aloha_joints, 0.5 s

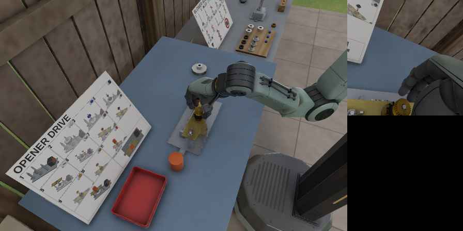R joints -37 10 117 -36 -107 50, 522 196 149, 0 0 -100, 86 -51 0, 43, tips 20 25 148, 31 87 150, 8 87 150, -14 48 79. Torso joints 732. Camera 366 686 778, 29 -54 -79, -91 -42 -4
[-0.638, 0.180, 2.038, -0.620, -1.869, 0.878, 0.37, 0.020, 0.025, 0.148, 0.031, 0.087, 0.150, 0.008, 0.087, 0.150, -0.014, 0.048, 0.079, 0.732]

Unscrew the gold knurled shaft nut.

[-0.637, 0.180, 2.039, -0.620, -1.869, 0.878, 0.24, 0.019, 0.032, 0.149, 0.031, 0.079, 0.150, 0.008, 0.078, 0.150, -0.014, 0.048, 0.080, 0.732]
